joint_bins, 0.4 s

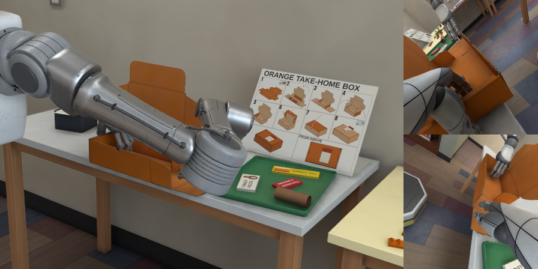R joints 19 65 -27 114 83 -70 -38, 515 -357 797, -4 -14 -99, 27 95 -15, 39, tips 30 105 101, 29 155 105, 5 165 111, -19 157 105. L joints 62 47 -76 100 86 -45 -31, 612 86 782, 7 6 -100, -1 100 6, 65, tips 12 -10 134, 25 -92 135, 6 -91 136, -12 -92 132. Torso joints 694. Base. Camera -625 -1091 1394, 79 53 -31, 57 -82 4

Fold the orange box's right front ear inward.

99 141 135 164 116 142 149 97 128 128 128 128 128 128 128 128 128 128 128 128 128 128 128 127 129 128 127 157 128 128 128 128 128 128 128 128 128 128 128 128 128 128 128 128
